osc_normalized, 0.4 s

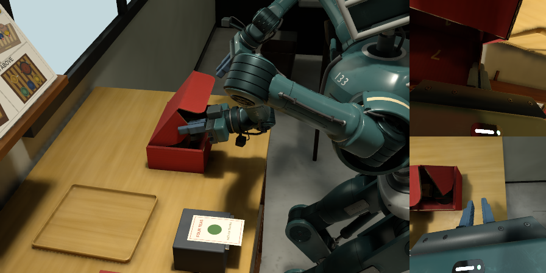R 456 -207 951, 62 5 -78, 18 -98 8, 18. L 502 95 933, 97 6 -25, -7 100 -4, 2. Base. Camera 220 1124 1644, 18 -80 -57, -98 -20 -3

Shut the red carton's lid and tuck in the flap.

[0.068, -0.006, 0.210, -0.156, 0.116, 0.420, -0.05, 0.000, 0.000, 0.000, 0.000, 0.000, 0.000, 1.00, 0.000, 0.000, 0.000]
